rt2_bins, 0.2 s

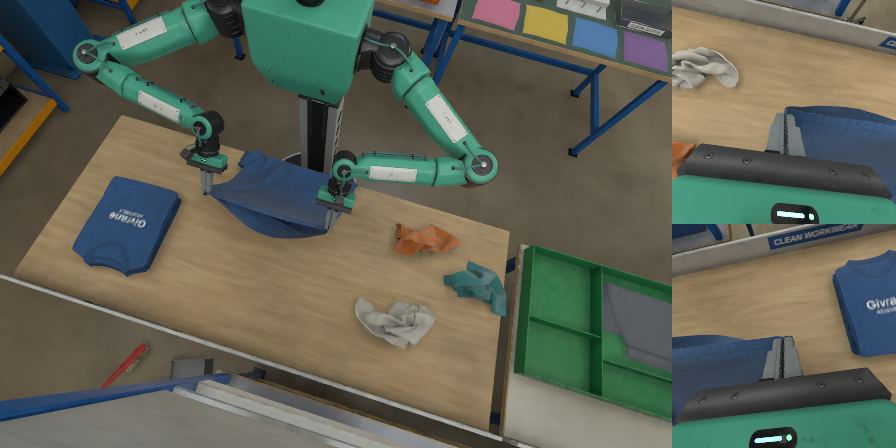R 514 -194 1114, 57 1 -82, 1 -100 0, 3. L 514 218 1114, 58 1 -81, 1 -100 0, 3. Base. Camera 914 281 2123, -38 -4 -93, -29 95 8

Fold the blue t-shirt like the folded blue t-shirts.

0 130 128 126 128 128 128 242 130 128 126 128 128 128 243 128 128 128
